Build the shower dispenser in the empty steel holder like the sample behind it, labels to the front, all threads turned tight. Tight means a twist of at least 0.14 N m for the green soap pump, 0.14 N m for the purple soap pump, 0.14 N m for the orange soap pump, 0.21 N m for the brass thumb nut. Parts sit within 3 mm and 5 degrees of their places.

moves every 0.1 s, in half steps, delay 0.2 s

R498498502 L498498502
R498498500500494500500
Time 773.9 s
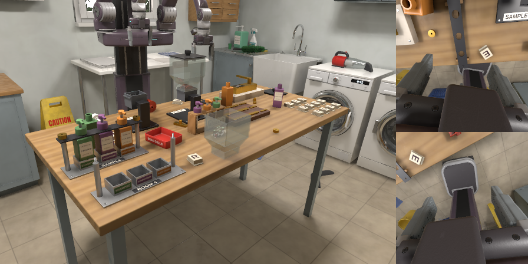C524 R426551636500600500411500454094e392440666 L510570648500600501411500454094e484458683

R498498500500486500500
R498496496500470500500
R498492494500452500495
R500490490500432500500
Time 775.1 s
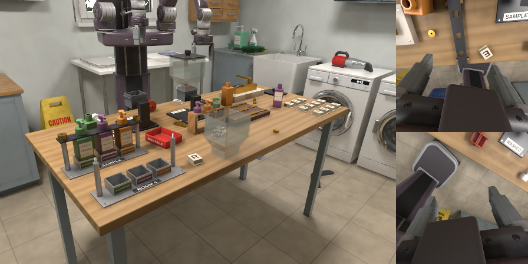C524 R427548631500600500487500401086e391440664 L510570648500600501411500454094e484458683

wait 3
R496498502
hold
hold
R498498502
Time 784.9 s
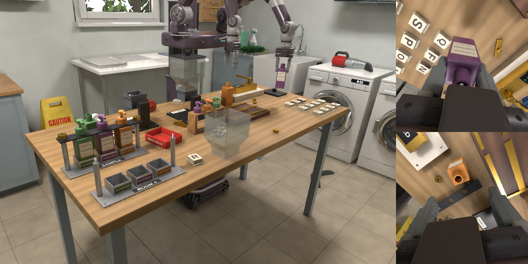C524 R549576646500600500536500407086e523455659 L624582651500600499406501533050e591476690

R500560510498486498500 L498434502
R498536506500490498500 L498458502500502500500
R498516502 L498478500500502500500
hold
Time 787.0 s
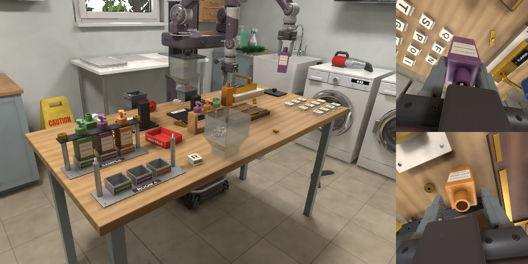C524 R548604648500600500554500416063e538478653 L624560651500600500408500539050e587463695

R498512502
R498510502
R498510500e498512502 Le502502496
R498510500e498512500
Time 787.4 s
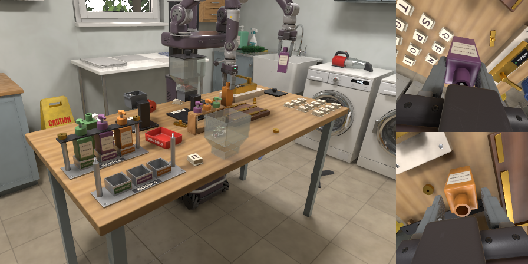C524 R548607648500600500554500416063e539480652 L624560651500600500408500539050e587463695

R498510500e498512502 L496498502e502502496
R498510502e502512502
R498508502e502510500
Re502506498
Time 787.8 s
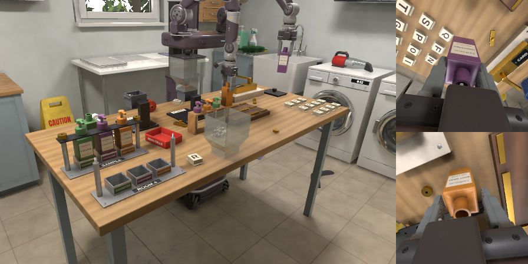C524 R548609648500600500554500416063e539483652 L624560651500600500408500539050e587463695

hold
R498498500
R498498500498500500481
hold
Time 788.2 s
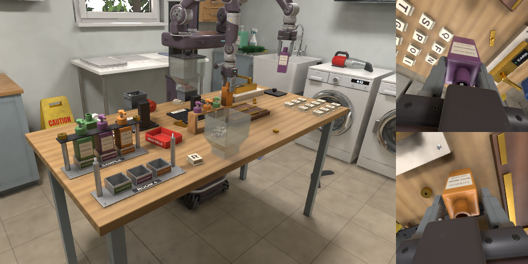C524 R548610648500600500554500416063e539484652 L624560651500600500408500539050e587463695

hold
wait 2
R500500502500500500494
hold
hold
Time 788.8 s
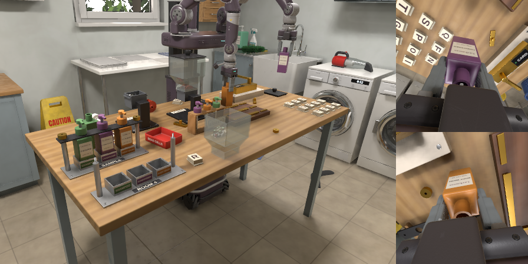C524 R548610648500600500554500416049e539484652 L624560651500600500408500539050e587463695

R498500500
R498494500e490498504 Le504502498
R498484500e486490506
R498462500e490468506 Le502504498
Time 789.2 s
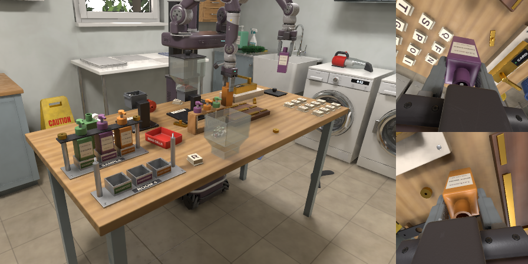C524 R548610648500600500554500416049e539484652 L624560651500600500408500539050e587463695

R496438502e486444508 Le500504500
R498414502e472424514
R498390502
R498374502
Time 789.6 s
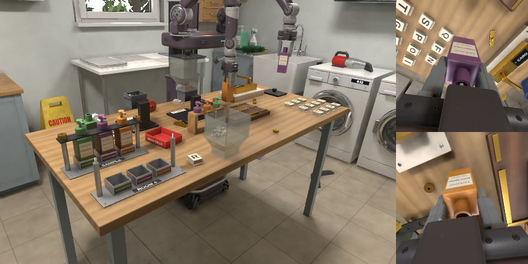C524 R548603648500600500554500416049e536477654 L624560651500600500408500539050e587463695

R498368504
R498368502
R498366502
R498366502
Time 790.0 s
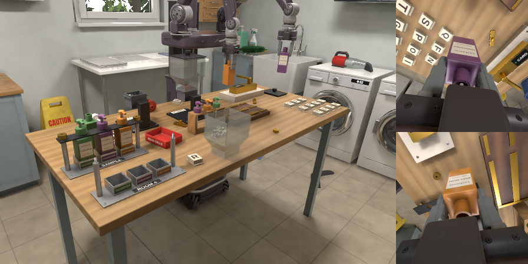C524 R548575648501600499554499416049e524457659 L624560651500600500408500539050e587463695

R498366502
R498366502
R496368502500504500500
R484384492500524500500
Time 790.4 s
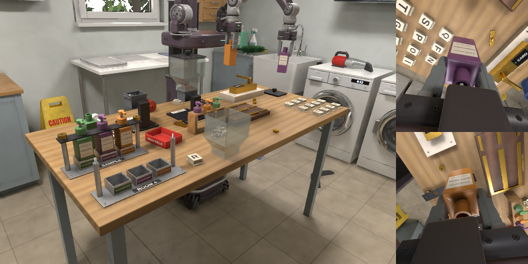C524 R547548648501600499554499416049e506441668 L624560651500600500408500539050e587463695

R460414476502560500500
R440448462502588502500
R432472456500600502500
R430486456500600502500
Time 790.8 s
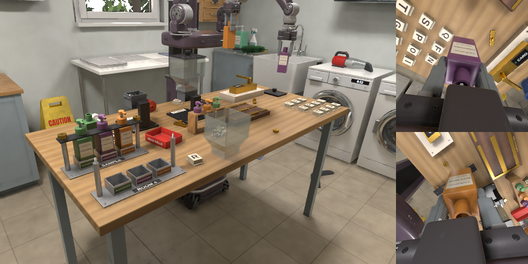C524 R542527645501600500528500404049e491434673 L624560651500600500408500539050e587463695

R430492456500602502500
R432494458500602502500
R430498458500604502500
R430498458500602502500
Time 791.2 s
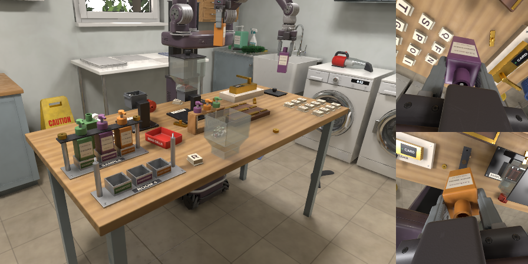C524 R530525637501600500467500406049e483433676 L624560651500600500408500539050e587463695

R430498458500602502500
R430498460498602502500
R430498462498604502500
R430498468500602502500
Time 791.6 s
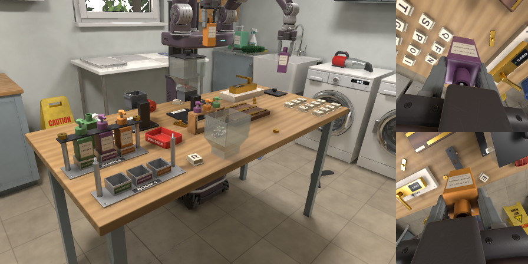C524 R514524627501600500408501461049e480433677 L624560651500600500408500539050e587463695

R428498474500602500500
R426498480500602502500
R424498488500602502500
R424500496500602502500
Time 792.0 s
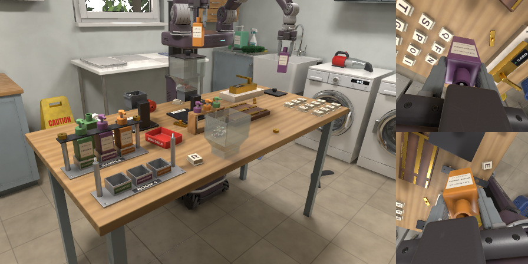C524 R500524621501600500405501532049e479433678 L624560651500600500408500539050e587463695

R422498502500602502500
R420498508500602502500
R420498514500602502500
R420502516500602502500
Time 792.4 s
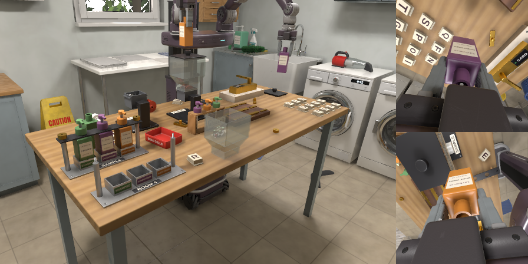C524 R486524620501600500443501582049e478433680 L624560651500600500408500539050e587463695

R420504516502602502500
R418512518502602500500
R420526518500600502500
R432554516500586502500
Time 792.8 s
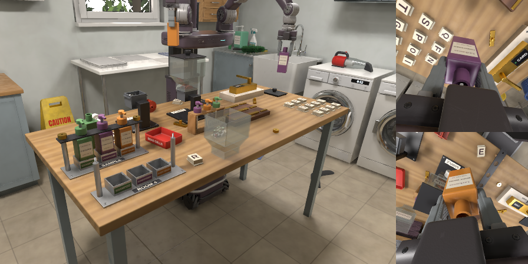C524 R470525623501600500513500599049e478433682 L624560651500600500408500539050e587463695

R458590510502552502500
R480616504500522502500
R492626502500508502500
R498620502
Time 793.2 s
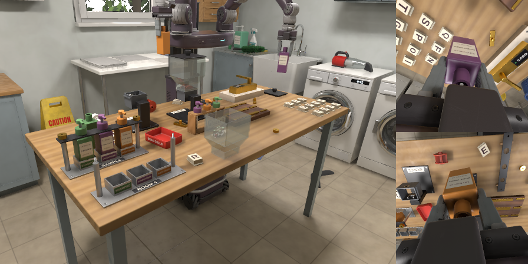C524 R457539626501600500565499576049e476434675 L624560651500600500408500539050e587463695

R500600502
R500578504
R498550504
R498528504
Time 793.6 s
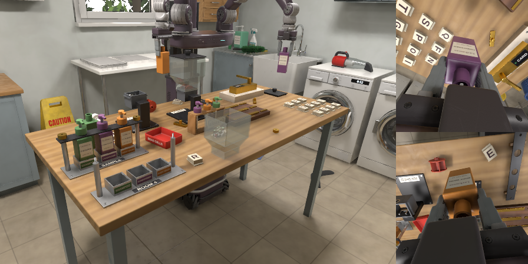C524 R456561625500600501567499574049e468441656 L624560650500600500408500539050e587463695

hold
hold
hold
hold
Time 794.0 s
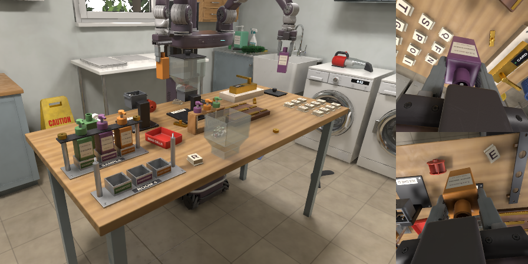C524 R456568625500600500567500574049e466446649 L623560650500600500408500539050e587463695

hold
R502498504
hold
hold
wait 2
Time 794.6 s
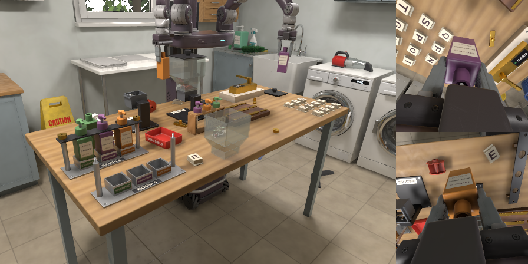C524 R457568626500600500567500574049e466446650 L624560651500600500408500539050e587463695

B498497501
B496494502
B494491504
B492488505
B490484506
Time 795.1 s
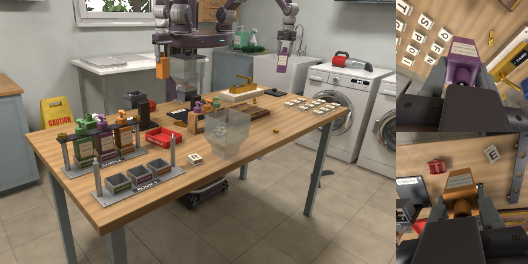C524 R456568625500600500567500575049e465446649 L623560651500600500408500539050e586463695

B488481507
B486478509
B484475510
B482472511
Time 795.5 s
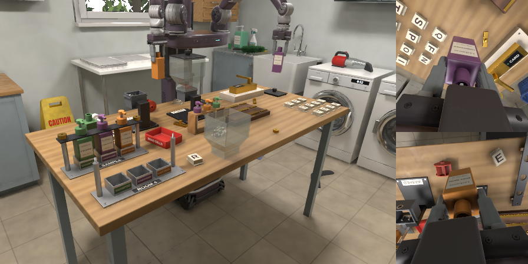C524 R449568623500600500565500576049e459446647 L615560652500600500407500537050e579463695

B480469512
B478466513
B477463514
B475460516
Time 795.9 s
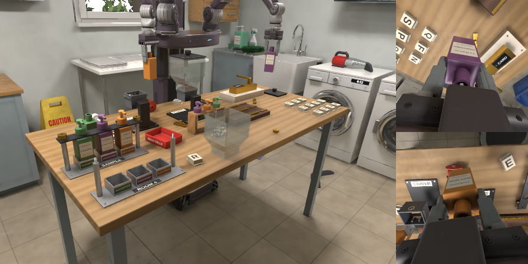C524 R438568619500600500563500578049e448446644 L604560653500600500406500534050e566463695

B474458517
B472455518
B471453518
B469450519
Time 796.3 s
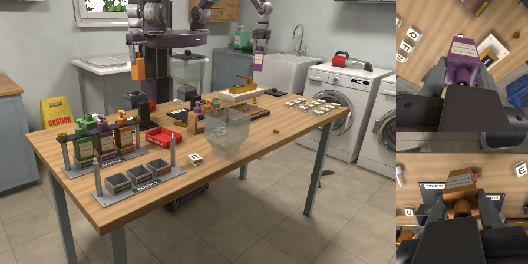C524 R424568612500600500559500581049e432446638 L587560654500600500404500530050e549463695

B467448520
B466446521
B465444522
B464442523
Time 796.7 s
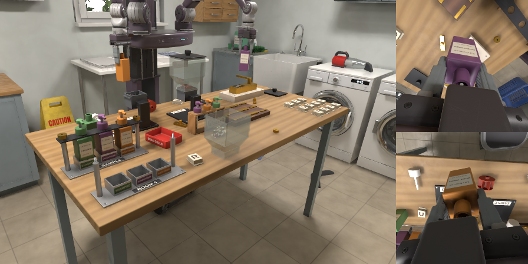C524 R408568605500600500555500584049e414446630 L570560654500600500403500525050e526463693

B463441523
B462439524
B462438524
B461436525
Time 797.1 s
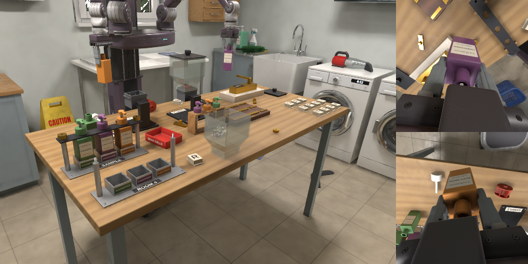C524 R388568594500600500549500587049e392446619 L546560654500600500402500518050e500463689

B460435525
B459434526
B459435526
B459434526
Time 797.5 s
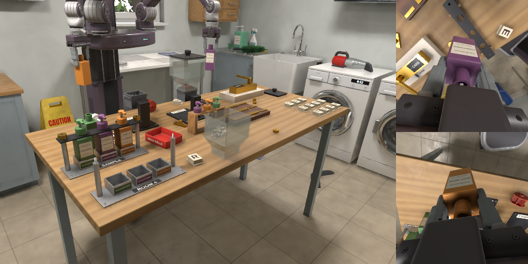C524 R365568578500600500542500591049e369446605 L517560650500600500401500510050e472463683

B459433526
B458432526
B458432526
B458433526
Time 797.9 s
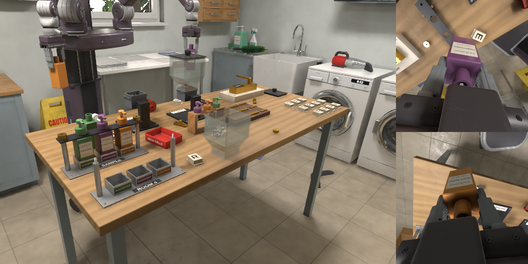C524 R344568561500600500535500594049e347446589 L490560646500600500400500503050e444463674

B458432527
B458433526
B459434526
B459433526
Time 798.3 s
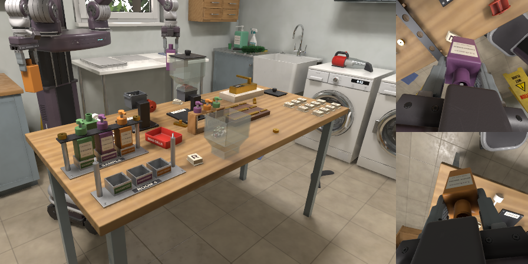C524 R324568543500600500528500596049e325446571 L463560638500600500400500495050e415463663

B460435525
L500498502 B460435525
B461437525
B462438524
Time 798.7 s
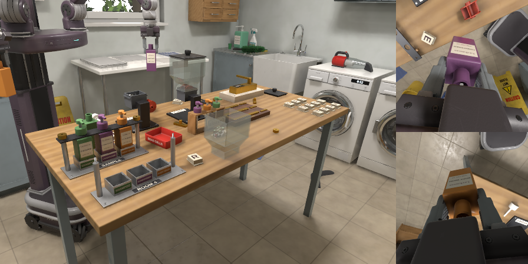C524 R306568524500600500521500598049e305446551 L438560629500600500401500488050e388463651

B462439523
B463441523
B465444522
B466446521
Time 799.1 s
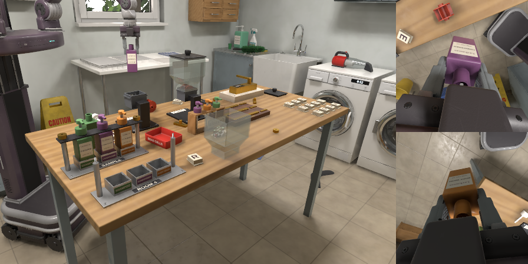C524 R291568505500600500514500599049e287446532 L415560619500600500402500481050e363463637

B467447521
B468449520
B469451519
B471454518
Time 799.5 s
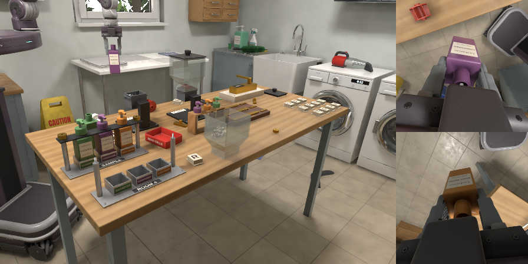C524 R279568487500600500508500600049e273446514 L396560609500600500403500475050e342463623

B473456517
B474458516
B476462515
B477464515
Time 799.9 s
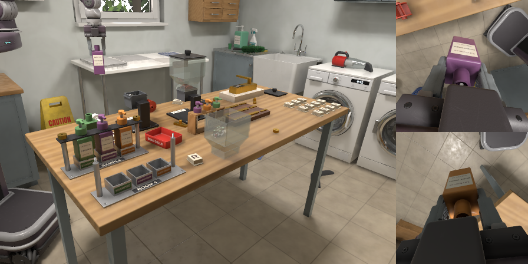C524 R269568472500600500502500600049e262446498 L380560599500600500405500470050e325463611

B480468513
B481470512
B483474510
B485477509
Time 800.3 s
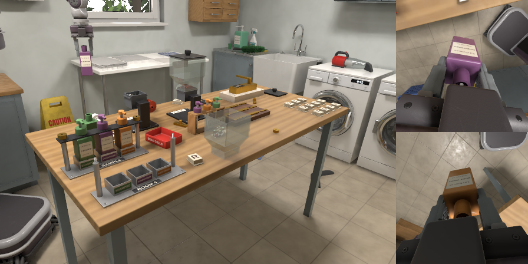C524 R263568461500600500499500600049e254446485 L369560592500600500406500466050e312463600

B487480508
B489483507
B491486505
B493489504
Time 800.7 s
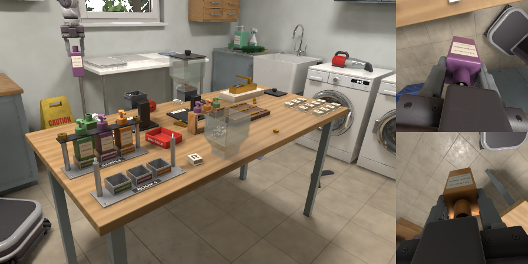C524 R258568451500600500496500600049e249446476 L360560586500600500407500464050e304463593

B496493503
B498496502
hold
hold
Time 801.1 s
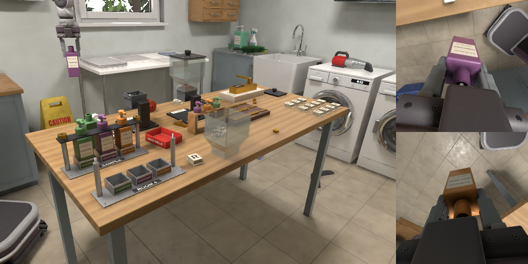C524 R257568448500600500495500600049e246446472 L357559584500600500407500463050e300463589

hold
hold
hold
B500499500
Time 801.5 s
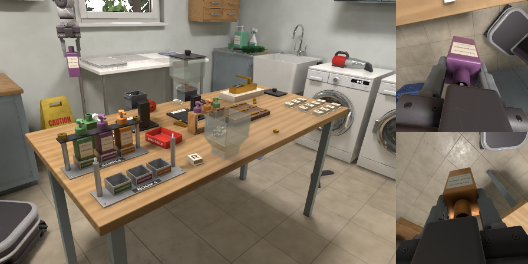C524 R257568448500600500495500600049e246446471 L357560584500600500407500463050e300463589

B501496502
B503492504
B506486507
B507481509
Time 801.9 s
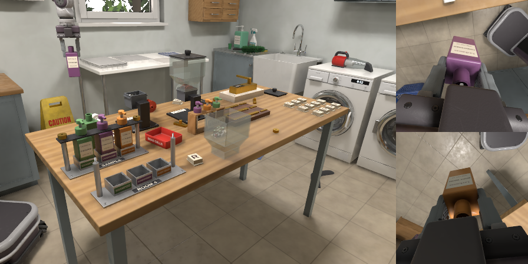C524 R257568447500600500494500600049e247446471 L357560584500600500407500462050e300463589

B509476512
B511472514
B513468516
B514463518
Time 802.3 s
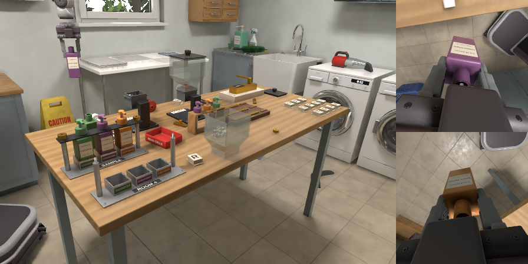C524 R262568441500600500492500600049e251446464 L359560580500600500408500460050e301463583

B516459521
B518455523
B520451525
B521448526
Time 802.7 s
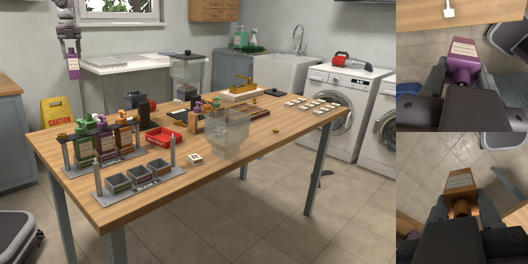C524 R275568427500600500486500599049e261446451 L362560571500600500411500454050e305463572

B522444528
B523441529
B524439531
B526436533
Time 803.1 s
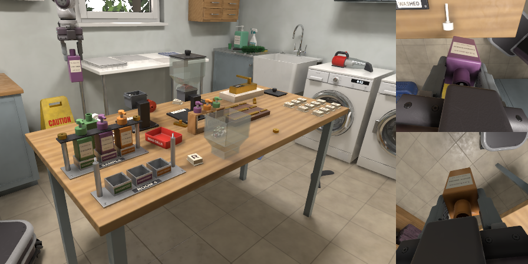C524 R292568408500600500478500598049e276446432 L369560559500600500415500448050e311463557

B527434533
B528432534
B529430535
B529430535
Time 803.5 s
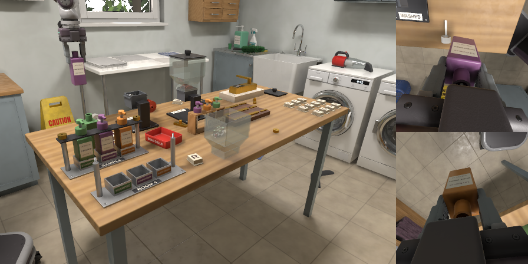C524 R315568389500600500469500595049e296446411 L377560546500600500420500440050e319463538

B529429536
B529428536
B530428536
B530427537
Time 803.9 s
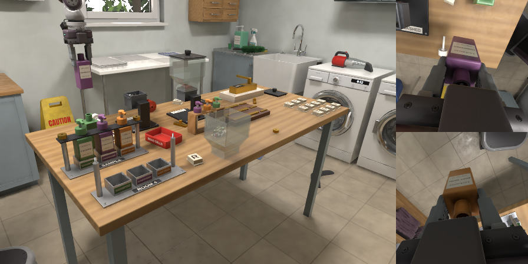C524 R339568371500600500461500592049e322446390 L387560534500600500426500433050e331463519

B529429536
B529429536
B529429535
B528431535
